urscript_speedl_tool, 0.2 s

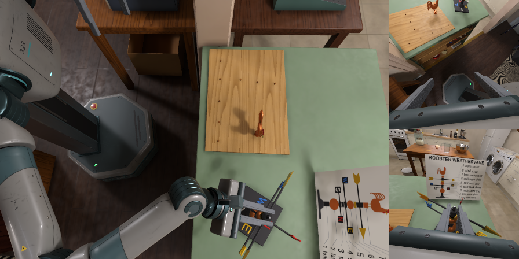R 153 721 -24, 78 60 -17, -22 0 -98, 20. L -306 650 575, 13 90 -41, -52 -29 -80, 128. Base. Camera 1780, -6 95 30, 100 6 0

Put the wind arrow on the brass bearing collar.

speedl(in_tool([-0.002, 0.000, 0.005, 0.00, 0.00, 0.00]), a=5) # right
rq_move(183) # right
speedl(in_tool([0.000, 0.000, 0.000, 0.00, 0.00, 0.00]), a=5) # left
rq_move(0) # left
set_base([0.000, 0.000, 0.00])
